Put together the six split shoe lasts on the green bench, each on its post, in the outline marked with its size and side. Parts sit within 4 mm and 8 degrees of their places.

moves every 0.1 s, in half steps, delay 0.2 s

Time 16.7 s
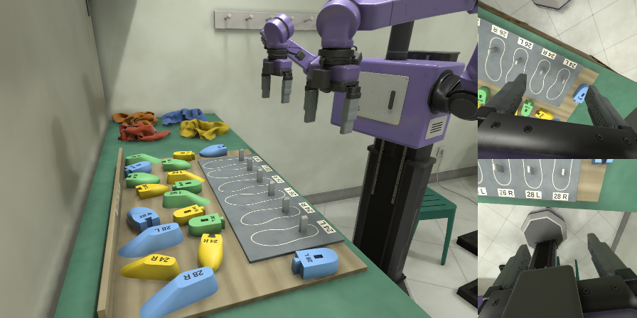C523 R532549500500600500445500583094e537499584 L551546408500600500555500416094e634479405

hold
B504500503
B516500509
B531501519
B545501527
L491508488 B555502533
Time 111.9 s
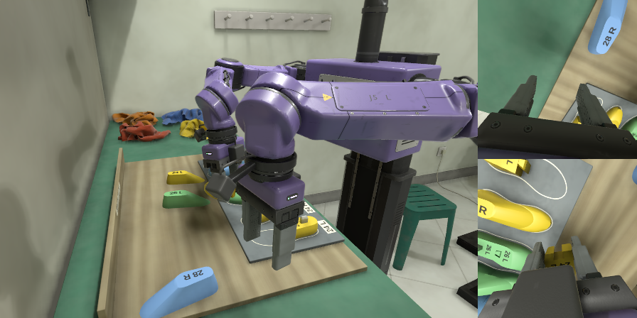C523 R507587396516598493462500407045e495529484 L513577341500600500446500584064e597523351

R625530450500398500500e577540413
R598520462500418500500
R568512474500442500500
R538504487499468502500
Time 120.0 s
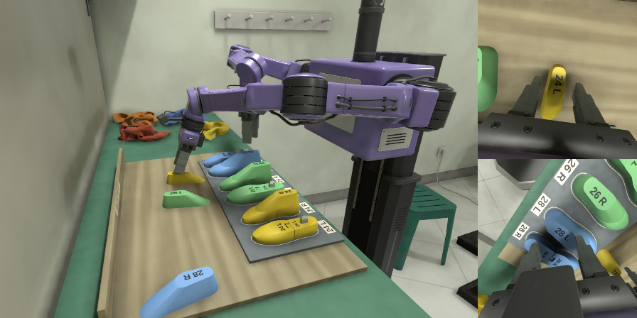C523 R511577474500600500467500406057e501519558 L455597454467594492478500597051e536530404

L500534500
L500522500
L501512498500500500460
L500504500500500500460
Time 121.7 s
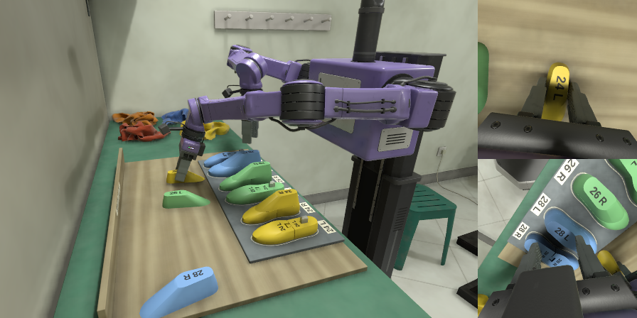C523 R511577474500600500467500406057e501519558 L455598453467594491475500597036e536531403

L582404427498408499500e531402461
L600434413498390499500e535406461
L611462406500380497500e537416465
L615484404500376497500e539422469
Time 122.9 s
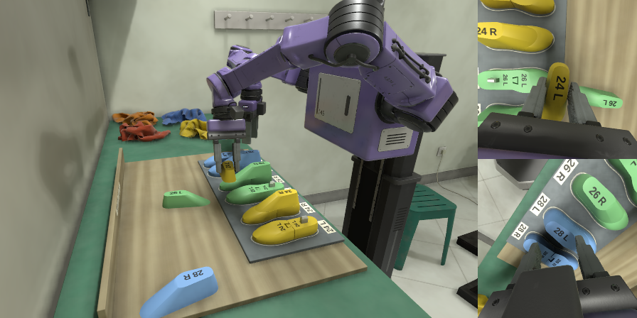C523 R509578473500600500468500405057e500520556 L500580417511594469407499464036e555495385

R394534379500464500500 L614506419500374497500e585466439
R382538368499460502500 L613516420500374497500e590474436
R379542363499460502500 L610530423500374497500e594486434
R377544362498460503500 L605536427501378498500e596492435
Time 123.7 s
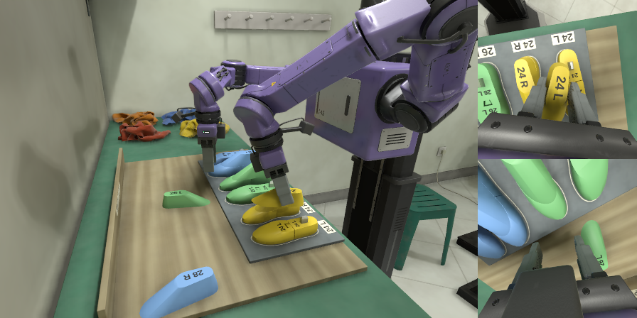C523 R477588436502600501505501400054e497533514 L533586392534594504512500401036e583488366

R439522435498478503500 Le518500493
R462516461
hold
hold
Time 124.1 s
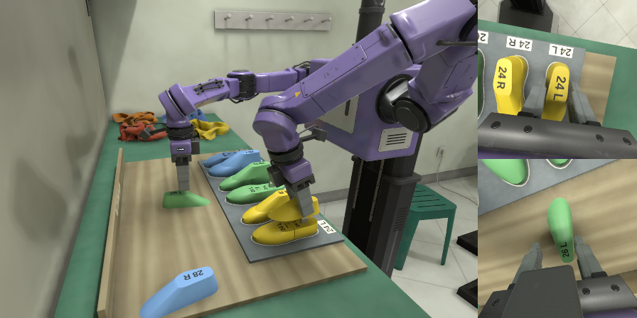C523 R464593422501600501521500402054e506537494 L538587389532594511533500406036e587488364

hold
L500498500
hold
R498504499 L500500500
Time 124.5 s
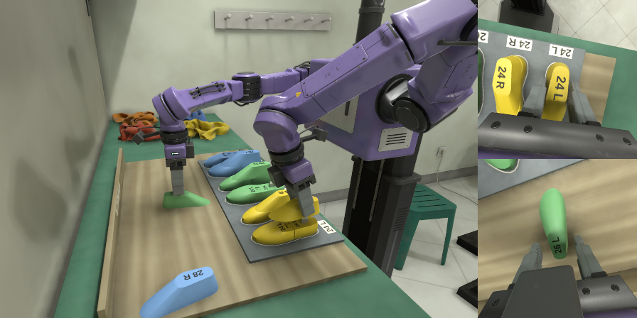C523 R462594421500600500522500402054e507537492 L538587389532594511533500406036e587488364

R497514500 L500506500
R497528500 L497512500500502500500
R499542502 L497518500
R499550502502498501500 L497522500
R499546502 L499524502
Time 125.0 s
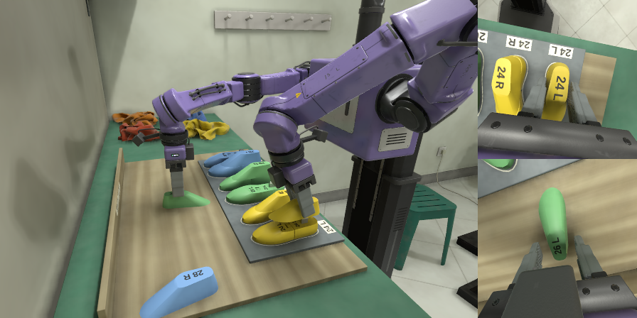C523 R462597421500600500522500402054e507539491 L538589389533594511532500405036e586489364

R500534500 L502524501
R500520500500500500500 L502520501
R500510500500500500460 L502516501
R500504500500500500460
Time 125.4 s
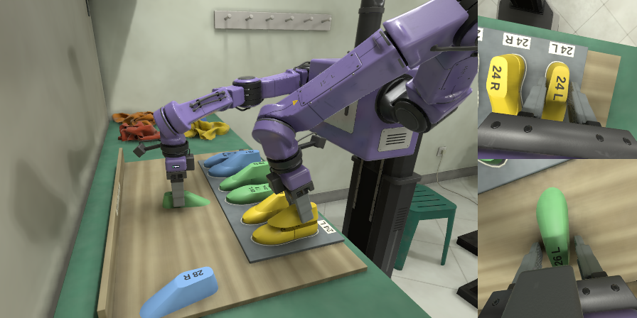C523 R462603421500600501523501403054e508541490 L538593389533594511532500405036e584490364

R500500500500500500460
R500500500500500500490
R500500500500500500490
R500500500500500500490 L500500500
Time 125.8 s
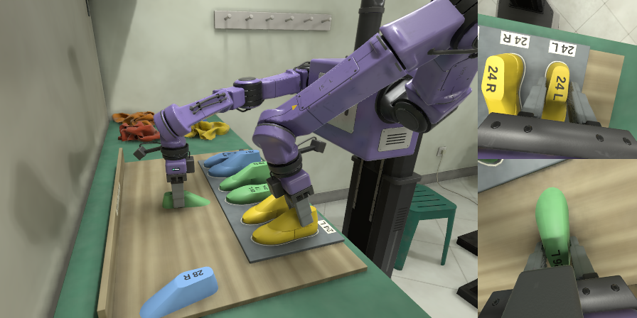C523 R462604421500600501523501403040e508542490 L538594389532594511532500405036e583491364

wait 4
L500500500500500500512
hold
hold
hold
R502494501500502500500 L500494500
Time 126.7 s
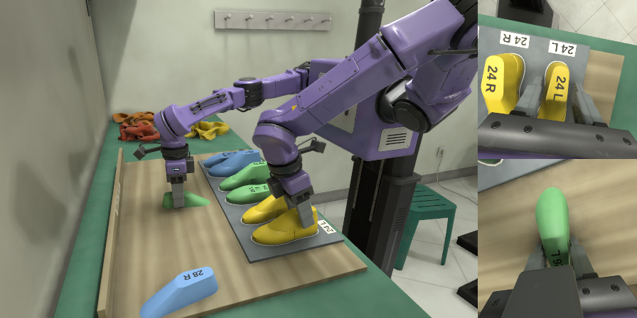C523 R462604421500600501523501403040e509542490 L538594389533594511532500405048e583491364

R503478500500504500500 L500480500
R507454501500512500500 L500460500
R522426504500532500500 L500440497500504500500e529480505
R541408506500558500500e469458547 L495434494500514500500
R561414512500586500500 L481448482500534503500
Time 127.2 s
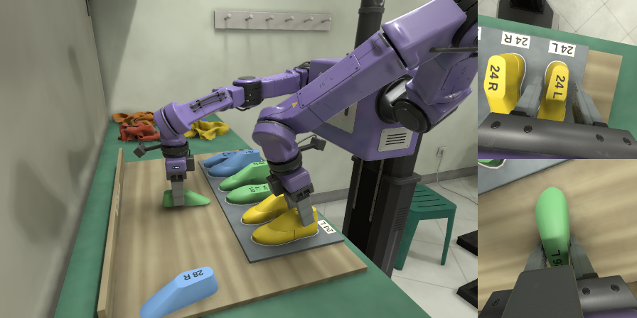C523 R463600420500600501519501402040e507539492 L538590389533594511532500405048e586489364

R576432513500606500500 L465468467499558507500
R585460515500618497500 L446486453500586510500e480522490
R589482516500624497500 L431496439500606513509e478534480
R589494516500626497500 L422500434502618514500e480544474
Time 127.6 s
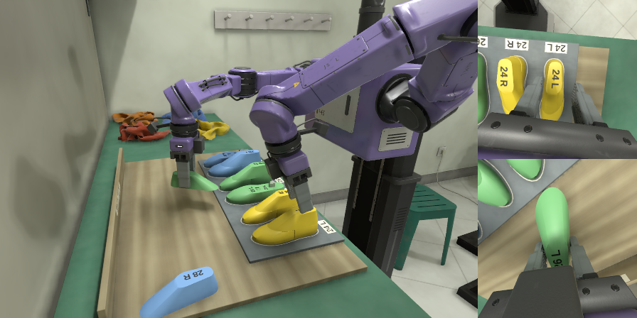C523 R472587422499600500475500403040e502531501 L535582386532595505513501401048e586488364

R589500516501628498500 L419502432505622514500e487550467
R592500516500628497500 L417502433507624513500e493556464
R592502516500628497500 L416500435509626512500e499558462
R590500514498626499500 L415500437510626513500e502562461
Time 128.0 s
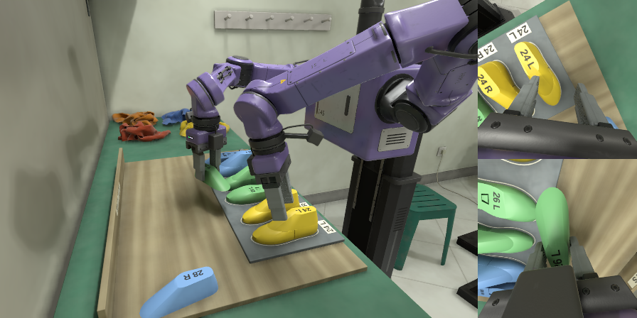C523 R485586424499600501419500441040e500523507 L523582376523597489452501412057e584496360

R589500516501626498500 L415500439511626511500e500562464
R589500516501626498500 L417502441514624508500e496562469
R590502514501628498500 L418504439514626505500e488562476
R587508515500628500500 L420514440513626503500
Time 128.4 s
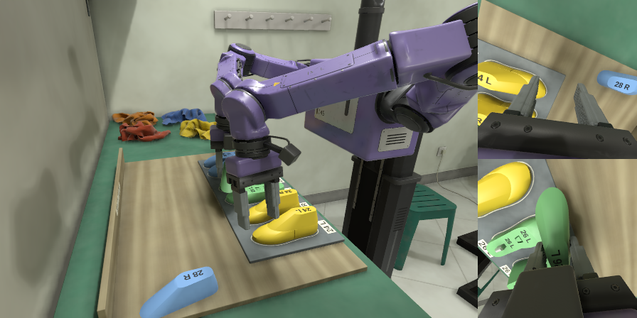C523 R501586427500600501401500514040e502513509 L508582365506599485404501470057e583505354

R586512513498626499500e537434488 L421526441514626501500
R583514514498620499500e541436483 L422544444514626498500
R576512513498608499500e541444483 L423554446514624495500
R558508510500584500500e535456484 L426552448512620494500
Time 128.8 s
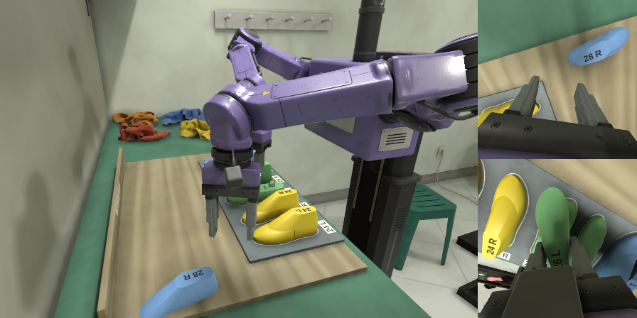C523 R513587428500600500426499568040e508502507 L497585357498600492404501529057e578515352

R538504509500558500500e526470490 L436542453509606495500
Re515484494 L450524464506584495500
L466512476504558498500
hold
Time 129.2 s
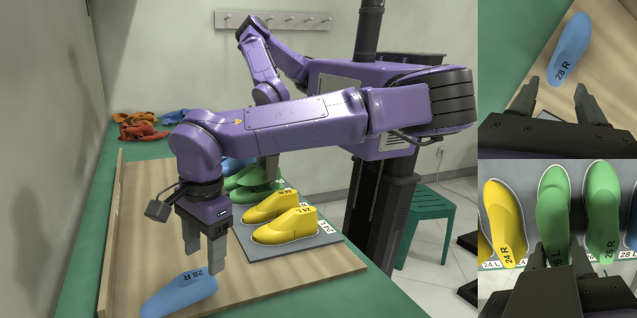C523 R522588430500600500465499594040e513496505 L485592348500600500444500583057e567524356

R502500501
hold
L498500499
hold
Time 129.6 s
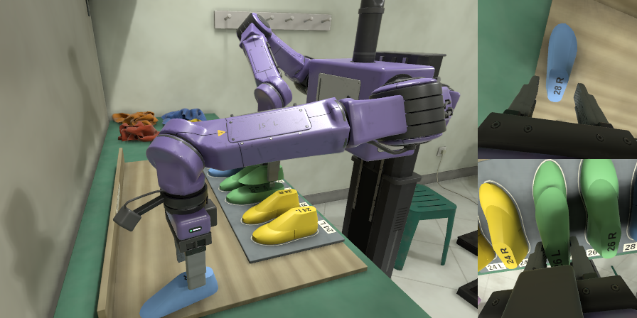C523 R523588430500600500466500594040e513496505 L483593346500600501456500590057e565526358

hold
R500504500498502499500 L499512502
R501510498 L499524502
R501518498 L499542502
R501522498 L497552500
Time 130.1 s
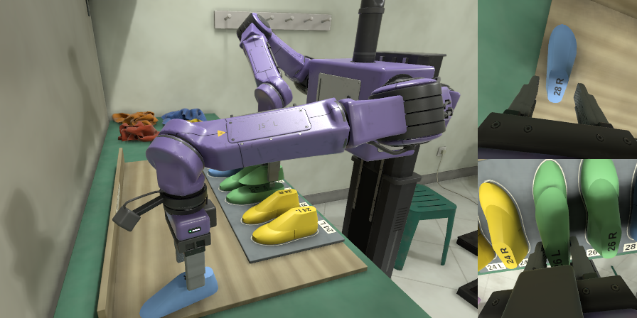C523 R523588430500600500467500594040e513496505 L482594346500600500456500590057e564526358

R500524500 L500552500
R502522501 L500540500
R502520501 L502524501
R502518501500500500500 L500514500499500502460
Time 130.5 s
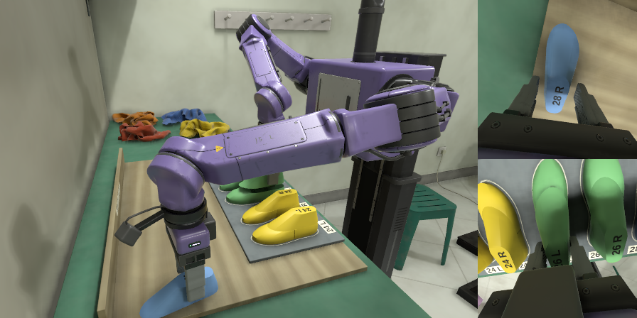C523 R523592430501600500467500594040e512498504 L482601346500600500456500590057e563529358

L500504500499500502460
R500506500 L500500500500500500460
L500500500500500500490
L500500500500500500490
